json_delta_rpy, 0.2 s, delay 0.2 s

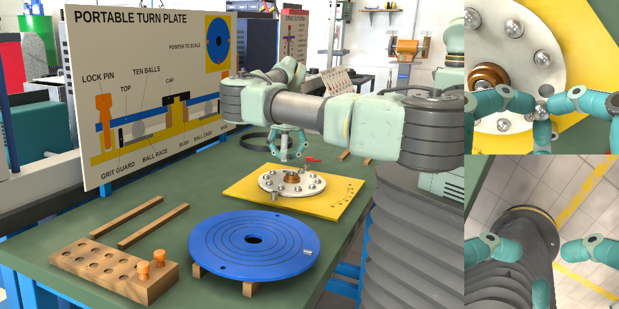R 342 -316 169, 0 0 -100, -83 -56 0, 40, tips 0 -28 133, 24 14 133, -24 13 133. L 547 78 60, -1 0 -100, 96 29 -1, 14, tips 0 14 131, 13 -8 132, -13 -7 132. Base. Camera -299 743 424, 82 -48 -31, -50 -87 1

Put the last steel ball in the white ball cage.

{"right": {"position": {"x": -0.1, "y": 0.5, "z": 0.2}}, "left": {"position": {"x": -0.2, "y": 0.0, "z": -6.5}, "grip": 0.00, "thumb": {"thumb_x": 0.0, "thumb_y": 2.4, "thumb_z": 1.9}, "index": {"index_x": 4.8, "index_y": -2.3, "index_z": 3.2}, "middle": {"middle_x": -5.1, "middle_y": -1.9, "middle_z": 3.3}}}
